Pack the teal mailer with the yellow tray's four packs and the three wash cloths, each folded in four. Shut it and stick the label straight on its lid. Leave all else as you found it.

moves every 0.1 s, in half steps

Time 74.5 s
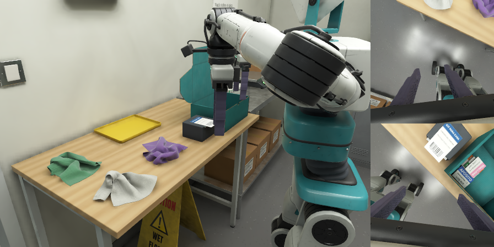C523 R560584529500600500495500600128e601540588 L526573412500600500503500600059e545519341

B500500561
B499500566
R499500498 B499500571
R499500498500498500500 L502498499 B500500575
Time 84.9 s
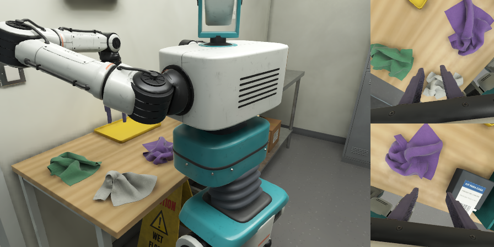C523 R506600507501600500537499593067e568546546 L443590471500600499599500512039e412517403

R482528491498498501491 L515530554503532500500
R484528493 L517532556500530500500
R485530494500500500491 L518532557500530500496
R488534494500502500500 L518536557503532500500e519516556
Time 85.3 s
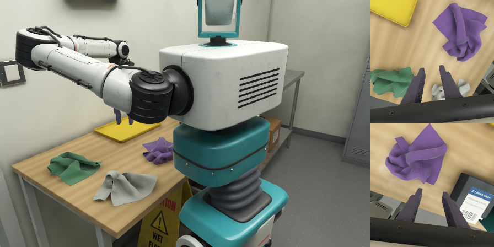C523 R503605505500600500536500593049e564550545 L446597481500600499600500491035e415521416

R489534496501504502494 L521540558503532500497
R493530498 L522542559501532502500
R496526498500504500493 L523544561500532500500
R497524500 L523544561502530499500
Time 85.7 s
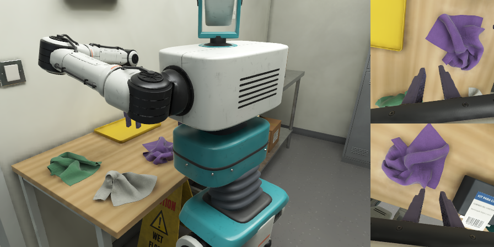C523 R500613504500600500539500592036e563553545 L452607496500600499593500464032e421527429

R497524500498502501494 L523544561503530500496
R496524498498504501500 L523544561501532502500
R497524500500504500497 L522544559501530502500e543530553
R497520500 L518536547503524500500e535522541
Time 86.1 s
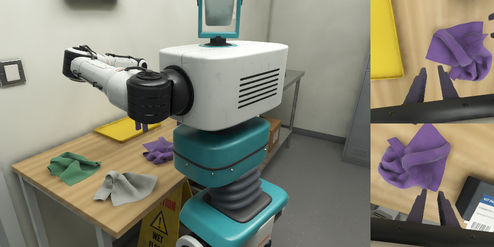C523 R500618504500600500541500591027e563556544 L457617509500600499582500443028e430535441

R497512500500502500500 L512524534503518500500
R499506498 L507512518
hold
L500500500500500500500
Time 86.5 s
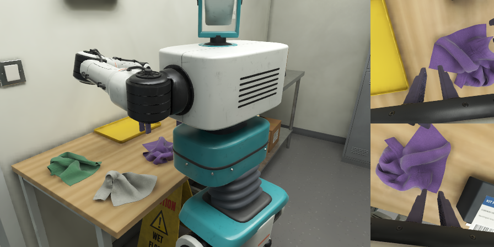C523 R500620504500600500542500591027e563557544 L459620514500600500577500436028e434537445

hold
hold
R501506502500504500500 L499506498500506500500
R501512502500510500500 L499512498500514500497
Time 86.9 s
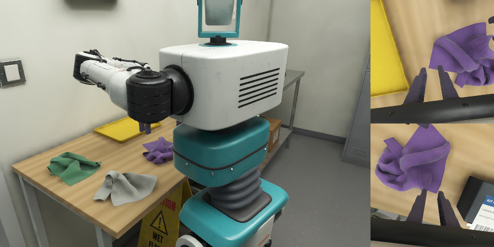C523 R500621504500600500544500590027e563557544 L459621514500600500575500434028e434538445

R501520502500518500500 L499520496500522500500
R501524504500522500497 L501526494500528500500
R501526504500522500500 L501528494502530499500
R503528503500522500500e504508499 L499528496500528500500
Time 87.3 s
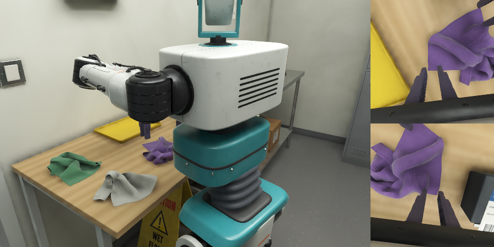C523 R500626505500600500558500582027e564560544 L459627513500600500559500419025e433541444

R501530502501520502500 L499530496500526500500
R501532502501516502500 L500530497500520500500
R501532502500508500500 L500532497500510500500
R501530502 L502530499e504508502
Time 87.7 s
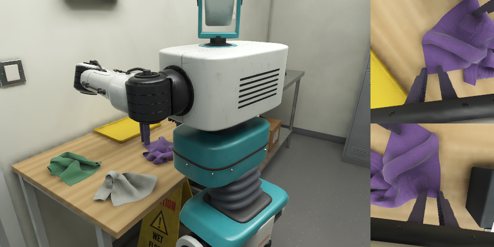C523 R500633505500600500565500576024e565563543 L459634512500600500549500413025e433545445

R500522500 L500522500
R499512498 L500512500
R500510500 L500506500500500500497
L500508500500500500496
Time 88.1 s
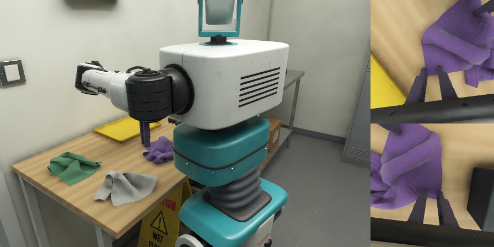C523 R500635505500600500565500576024e565563543 L459635512500600500549500413025e434545445

L500508500500500500509
hold
hold
hold
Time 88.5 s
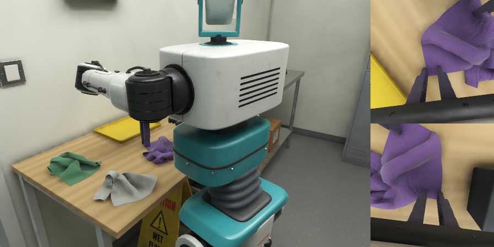C523 R500635505500600500565501576023e566563543 L459635512500600500549500413024e434546445

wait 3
R500508500502500499496 L499506498500500500495
R500506500502500499491 L499504498500500500490
L499504498500500500490
L499504498500500500490
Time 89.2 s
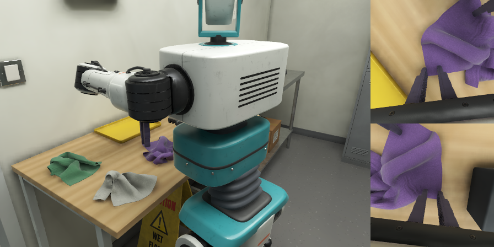C523 R500635505500600500565500576024e565563543 L459635512500600500549500413024e433545445

hold
hold
hold
R501506502500500500497 L498504501500498500497
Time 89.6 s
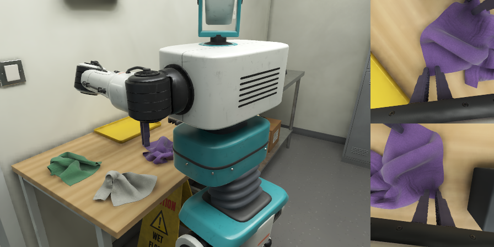C523 R500635505499600500565501576012e565563543 L459635512500600500549500413014e433545445

hold
hold
R504506502500500497500
R504506502500500497497 L498504501500500500497
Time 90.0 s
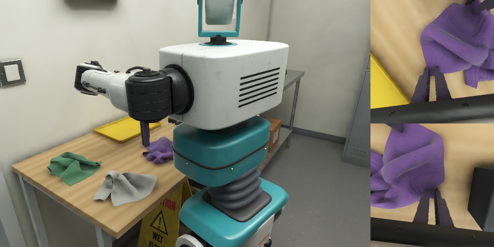C523 R500635505499600499565501576010e566563543 L459635512500600500549500413008e433545445

R503506503502500499505
hold
hold
R501506502500500497504 L499504498500500500497
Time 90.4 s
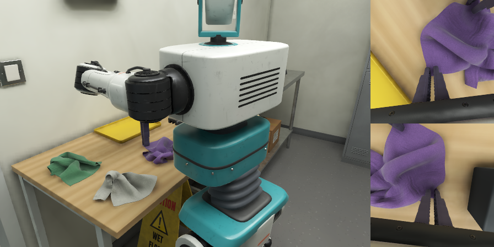C523 R500635505499600500565501576009e566563543 L459635512500600500549500413008e433546445

hold
L498504501498500501507
hold
R501506504500500500490
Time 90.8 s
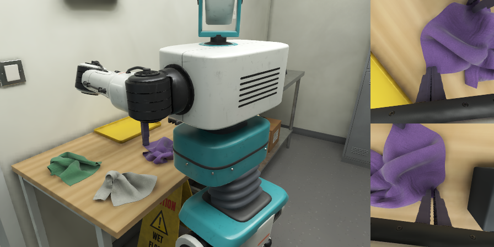C523 R500635505500600500565500576002e565563543 L459635512500600500549500413003e434546445

hold
L499504498500500500495
R501506502
hold
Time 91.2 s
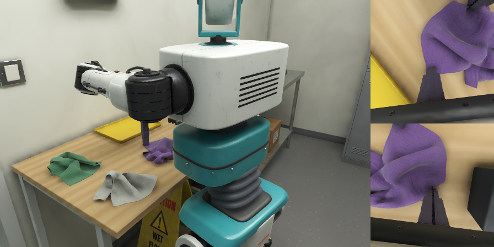C523 R500635505499600499566501576002e565563543 L459635512500600500549500413000e433545445

hold
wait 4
L498494501
L499484498500498500522
L502484496
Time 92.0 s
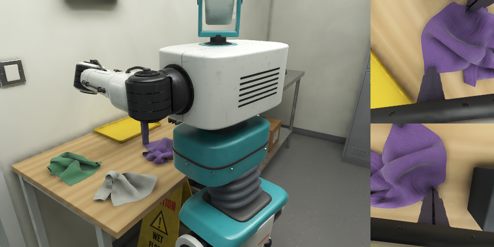C523 R500635505500600500566501576002e565563543 L459633512500600500549500413000e433545445

L503492495500500500540
L505498493
L503500495
L502506496
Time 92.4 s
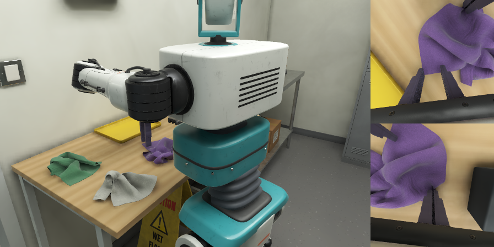C523 R500635505500600500566501576002e565563543 L460632510500600500549501413040e432544444

L502514499
L500516500
L500514500
L500510500
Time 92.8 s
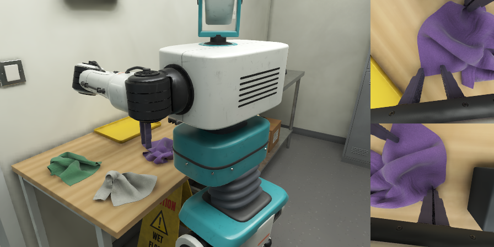C523 R500635505500600500566501576002e565563543 L460635510500600500549500413040e432545444

hold
hold
L500506500499500498494
hold
L500506500500500500500
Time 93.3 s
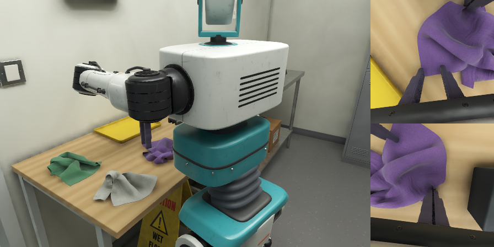C523 R500635505499600500566501576002e565563543 L460635510500600500549500413040e432546444

hold
hold
hold
L500506500500500500495
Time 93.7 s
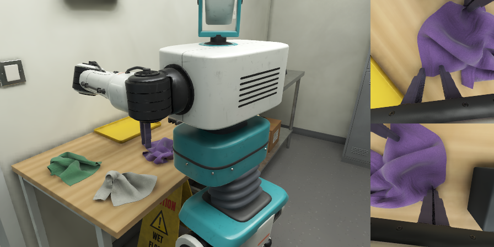C523 R500635505499600500566501576002e565563543 L460635510500600500549500413034e432546444

hold
hold
hold
L500506500500500500495
hold
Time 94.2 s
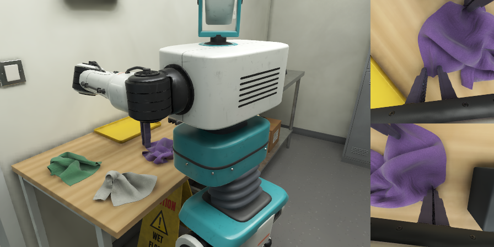C523 R500635505499600500566501576002e565563543 L460635510500600500549500413024e432545444

hold
hold
L500506500500500500495
hold
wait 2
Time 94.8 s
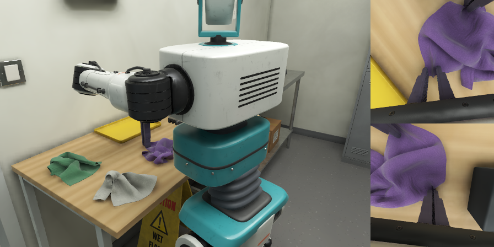C523 R500635505499600500566501576002e565563543 L460635510500600500549501413019e432545444

L500506500499500498495
hold
hold
hold
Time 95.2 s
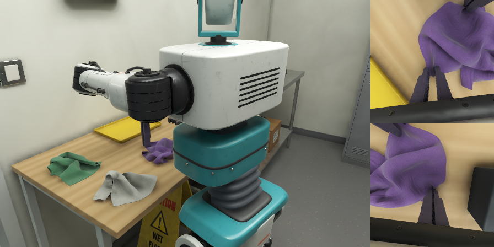C523 R500635505499600500566501576002e565563543 L460635510500600500549500413015e432546444

L500506500500500500495
hold
hold
hold
L500506500500500500497
